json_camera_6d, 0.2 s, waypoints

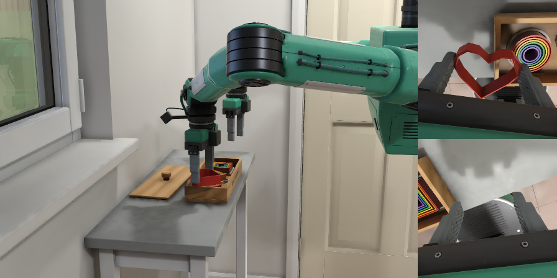R 85 -14 1726, 1 97 23, 41 -21 89, 66. L -16 87 1374, 2 97 22, 38 -21 90, 81. Base. Camera 484, -1 -97 -23
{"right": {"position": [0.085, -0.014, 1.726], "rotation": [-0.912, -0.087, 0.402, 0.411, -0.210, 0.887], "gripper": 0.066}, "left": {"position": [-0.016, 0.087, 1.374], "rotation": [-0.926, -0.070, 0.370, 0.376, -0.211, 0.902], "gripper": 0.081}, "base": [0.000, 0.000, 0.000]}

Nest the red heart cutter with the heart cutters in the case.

{"right": {"position": [0.092, -0.017, 1.743], "rotation": [-0.902, -0.089, 0.423, 0.432, -0.208, 0.878], "gripper": 0.066}, "left": {"position": [-0.008, 0.075, 1.428], "rotation": [-0.950, -0.062, 0.305, 0.311, -0.216, 0.926], "gripper": 0.071}, "base": [0.000, 0.000, -0.001]}
